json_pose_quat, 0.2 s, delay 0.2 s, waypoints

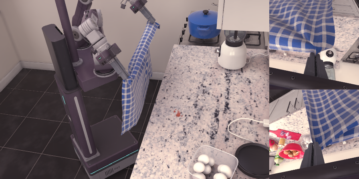R -12 -640 345, 27 -58 -77, 85 52 -9, 2. L 378 -248 339, 39 -53 -75, 81 59 0, 2. Camera -449 -1647 1139, 33 71 -62, 87 -49 -10
{"right": {"position": [-0.012, -0.640, 0.345], "rotation": [0.276, 0.449, 0.826, -0.202], "gripper": 0.002}, "left": {"position": [0.378, -0.248, 0.339], "rotation": [0.315, 0.422, 0.835, -0.158], "gripper": 0.002}}

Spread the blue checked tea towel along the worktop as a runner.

{"right": {"position": [-0.013, -0.642, 0.345], "rotation": [0.273, 0.448, 0.826, -0.207], "gripper": 0.003}, "left": {"position": [0.380, -0.247, 0.339], "rotation": [0.316, 0.423, 0.835, -0.155], "gripper": 0.000}}
